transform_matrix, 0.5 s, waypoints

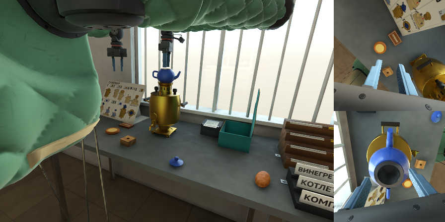R 742 -31 417, 0 1 -100, -97 -26 0, 78. L 671 259 382, 0 0 -100, 63 -77 0, 32. Base. Camera -143 -465 437, 87 41 -28, 44 -90 3
right matrix: 0.256 -0.967 0.002 0.742 -0.967 -0.256 0.009 -0.031 -0.009 -0.005 -1.000 0.417; gripper: 0.078
left matrix: 0.773 0.634 -0.003 0.671 0.634 -0.773 -0.003 0.259 -0.005 0.000 -1.000 0.382; gripper: 0.032
base: 0.000 0.000 0.000

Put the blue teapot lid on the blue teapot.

right matrix: 0.309 -0.951 0.001 0.662 -0.951 -0.309 0.024 -0.092 -0.022 -0.008 -1.000 0.429
left matrix: 0.773 0.634 -0.003 0.670 0.634 -0.773 -0.004 0.259 -0.005 0.001 -1.000 0.383
